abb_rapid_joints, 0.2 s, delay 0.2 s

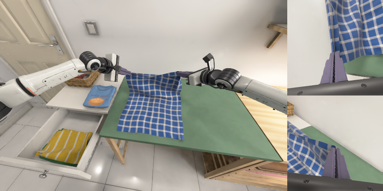R joints 66 56 -72 99 -135 31 31, 676 -213 994, 82 36 -45, 43 -90 7, 2. L joints 76 36 -78 82 -114 42 -56, 701 96 982, 65 -43 -62, -66 9 -75, 2. Torso joints 368. Base. Head 0 45. Camera 151 0 1339, 71 0 -71, 0 -100 0
T_ROB_R: MoveAbsJ [65.8,55.8,-72.5,98.7,-134.5,31.1,30.8], vmax, fine, tool0;
T_ROB_R: g_MoveTo 2.4;
T_ROB_L: MoveAbsJ [76.4,35.6,-77.8,81.9,-114.4,42.3,-56.4], vmax, fine, tool0;
T_ROB_L: g_MoveTo 1.5;
Set_torso [367.9];
Set_base [0.0,0.0,0.0];
Set_head [0.1,45.1];

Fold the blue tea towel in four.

T_ROB_R: MoveAbsJ [58.7,60.1,-69.4,109.8,-144.7,34.3,40.1], vmax, fine, tool0;
T_ROB_R: g_MoveTo 0.5;
T_ROB_L: MoveAbsJ [77.4,39.7,-79.9,89.9,-113.0,48.9,-50.7], vmax, fine, tool0;
T_ROB_L: g_MoveTo 0.2;
Set_base [-0.3,0.0,0.0];
Set_head [0.1,45.0];
